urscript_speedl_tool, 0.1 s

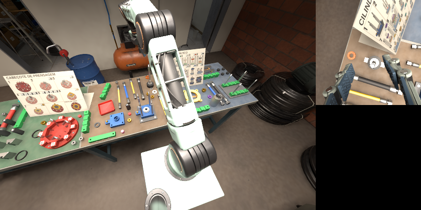R -74 409 720, 24 94 24, 72 0 -69, 61. Base. Camera 702, 0 82 58, 100 0 0

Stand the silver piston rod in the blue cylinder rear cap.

speedl(in_tool([-0.032, 0.014, 0.073, 0.00, 0.00, 0.00]), a=5)
rq_move(204)
set_base([0.000, 0.000, 0.00])
